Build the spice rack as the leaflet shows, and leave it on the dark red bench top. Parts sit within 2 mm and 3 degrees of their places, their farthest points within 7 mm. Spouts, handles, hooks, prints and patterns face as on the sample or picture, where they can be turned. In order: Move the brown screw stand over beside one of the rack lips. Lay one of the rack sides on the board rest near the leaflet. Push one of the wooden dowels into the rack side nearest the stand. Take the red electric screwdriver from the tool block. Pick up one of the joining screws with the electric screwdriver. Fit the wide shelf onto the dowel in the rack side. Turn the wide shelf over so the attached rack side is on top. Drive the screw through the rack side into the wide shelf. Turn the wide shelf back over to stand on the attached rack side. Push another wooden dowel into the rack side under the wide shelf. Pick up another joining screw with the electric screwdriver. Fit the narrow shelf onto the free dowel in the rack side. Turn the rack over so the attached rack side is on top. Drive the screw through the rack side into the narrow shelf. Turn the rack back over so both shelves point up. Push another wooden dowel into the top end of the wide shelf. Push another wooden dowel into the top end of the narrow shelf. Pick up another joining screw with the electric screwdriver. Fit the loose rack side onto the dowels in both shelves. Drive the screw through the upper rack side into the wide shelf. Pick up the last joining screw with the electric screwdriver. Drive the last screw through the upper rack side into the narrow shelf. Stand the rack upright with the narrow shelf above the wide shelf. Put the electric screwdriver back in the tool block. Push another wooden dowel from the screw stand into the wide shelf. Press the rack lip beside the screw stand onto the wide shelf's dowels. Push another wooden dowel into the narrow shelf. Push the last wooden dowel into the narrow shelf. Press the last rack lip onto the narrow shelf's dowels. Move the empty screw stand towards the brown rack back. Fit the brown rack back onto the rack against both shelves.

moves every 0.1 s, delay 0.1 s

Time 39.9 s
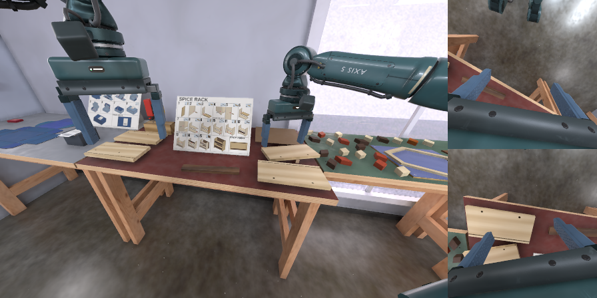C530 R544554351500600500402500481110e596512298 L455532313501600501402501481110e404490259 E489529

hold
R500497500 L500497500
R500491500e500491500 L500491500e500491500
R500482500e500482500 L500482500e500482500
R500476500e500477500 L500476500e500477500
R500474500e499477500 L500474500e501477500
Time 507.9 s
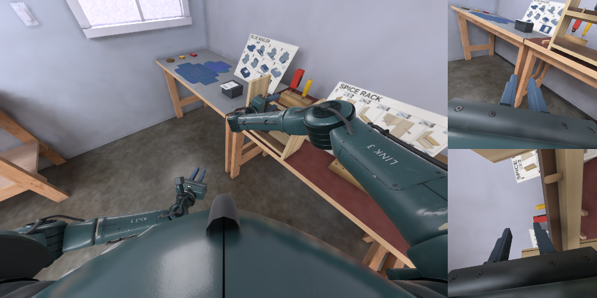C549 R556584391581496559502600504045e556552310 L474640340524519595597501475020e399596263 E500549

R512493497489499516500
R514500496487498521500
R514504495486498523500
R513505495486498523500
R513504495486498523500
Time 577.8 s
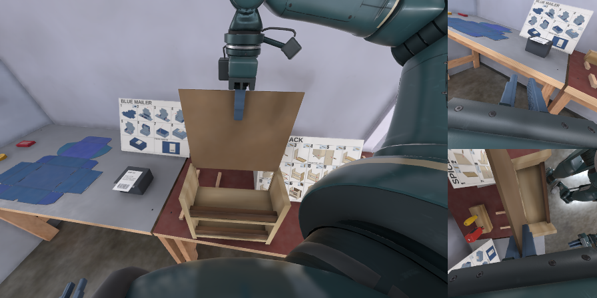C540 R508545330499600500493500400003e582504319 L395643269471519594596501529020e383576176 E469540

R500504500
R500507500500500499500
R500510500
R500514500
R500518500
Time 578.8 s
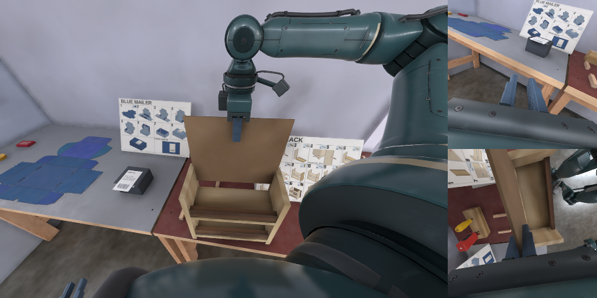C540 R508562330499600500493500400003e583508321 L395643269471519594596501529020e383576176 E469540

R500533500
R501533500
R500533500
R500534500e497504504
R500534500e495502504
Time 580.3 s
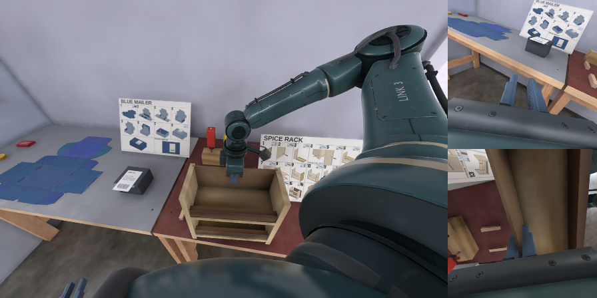C540 R507606330499600500493500400003e573514329 L395643269471519594596501529020e383576176 E469540

R500505500
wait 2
R500504500
R500503500500500500500
R500501500
R500500500500500500522
hold
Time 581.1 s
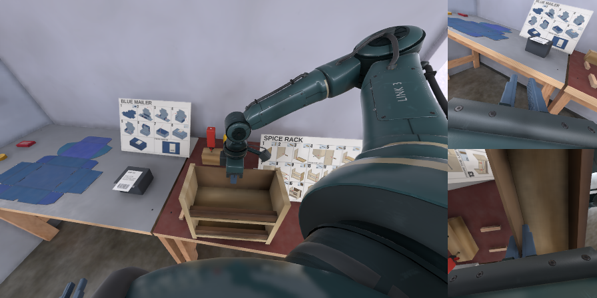C540 R507606330499600500493500400003e574514328 L395643269471519594596501529020e383576176 E469540

hold
hold
hold
hold
R500498500500500500516
R500494500
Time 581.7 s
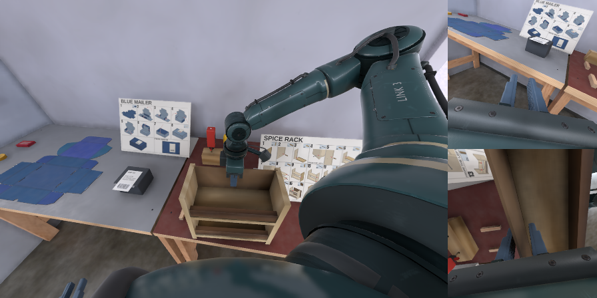C540 R507606330499600500493500400026e574514328 L395643269471519594596501529020e383576176 E469540

R500487500
R500477500
R500469500
R500464500
R500462500500500500519
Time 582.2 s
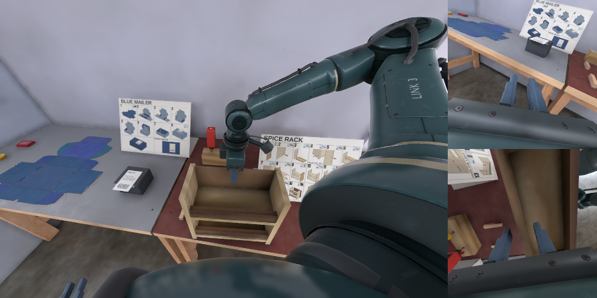C540 R508594330499600501493500400041e578510324 L395643269471519594596501529020e383576176 E469540

R500460500
R500459500
R500460500e506492492
R500463500
R500472500
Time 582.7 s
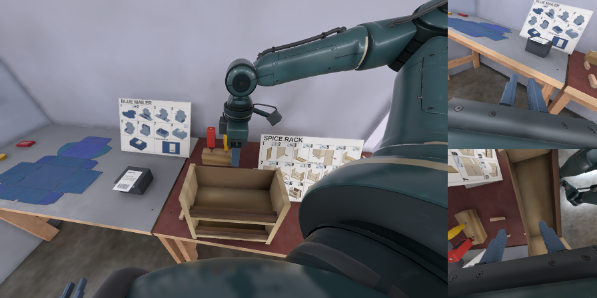C540 R508575330499600501493501400060e581505320 L395643269471519594596501529020e383576176 E469540

R500481500
R499491500
hold
R500500500
hold
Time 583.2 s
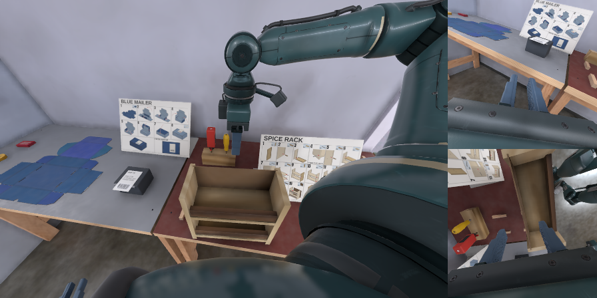C540 R508566329499600501493500400060e582503318 L395643269471519594596501529020e383576176 E469540

hold
hold
hold
hold
hold
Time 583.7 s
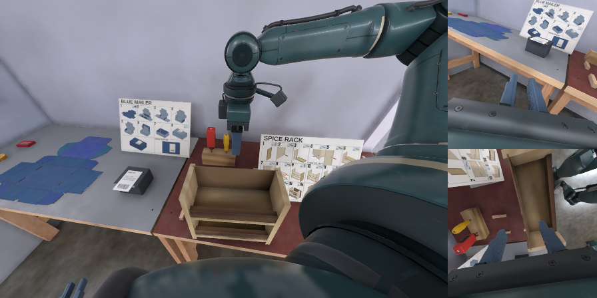C540 R508566329499600501493501400060e582503318 L395643269471519594596501529020e383576176 E469540

hold
hold
hold
hold
hold
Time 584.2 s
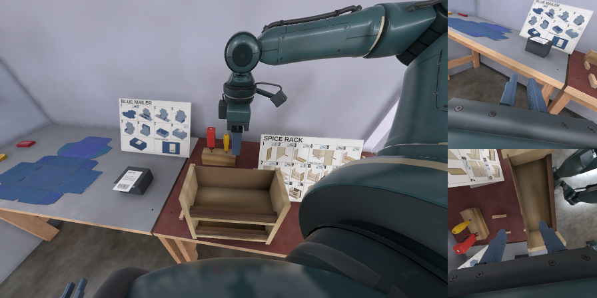C540 R508566329499600501493501400060e582503318 L395643269471519594596501529020e383576176 E469540

done
